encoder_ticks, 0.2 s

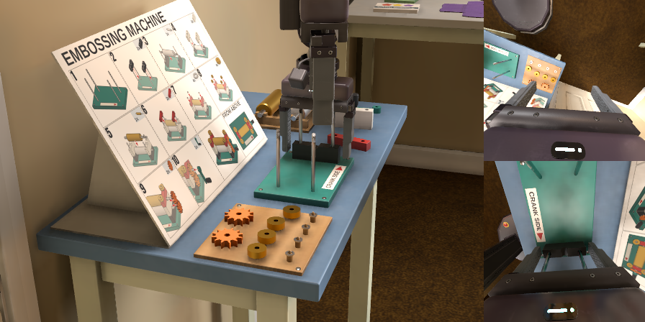R joints 97 -3 -120 87 -60 8 -73, 421 58 36, 0 0 -100, 96 -29 0, 94. L joints -19 125 13 105 -71 29 120, 433 421 242, 0 0 -100, 0 100 0, 110. Torso joints 729. Base. Camera 470 1179 484, 6 -92 -39, -100 -6 -2
3156,2014,684,3042,1367,2144,1221,94,1834,3473,2191,3246,1242,2380,3414,110,729,0,0,2048

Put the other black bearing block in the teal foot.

3169,2021,694,3055,1358,2151,1226,94,1835,3472,2191,3246,1242,2380,3415,110,729,0,0,2048
